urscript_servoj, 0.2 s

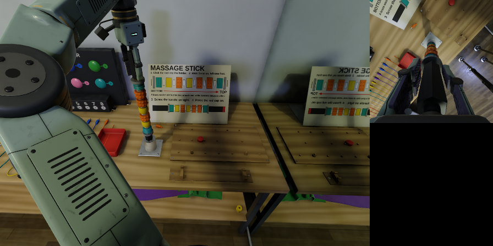R joints -64 122 88 62 62 106 -139, 730 278 371, 0 0 -100, -68 -74 0, 40. Torso joints 617. Base. Head 11 42. Camera 238 17 624, 73 15 -67, 20 -98 0
servoj([-1.1242, 2.1348, 1.5341, 1.0740, 1.0753, 1.8568, -2.4335])
rq_move(169)
set_torso([0.617])
set_base([0.000, 0.000, 0.0000])
set_head([0.2007, 0.7281])

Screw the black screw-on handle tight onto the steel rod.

servoj([-1.1236, 2.1344, 1.5329, 1.0754, 1.0756, 1.8571, -2.4281])
rq_move(254)
set_head([0.1992, 0.7280])
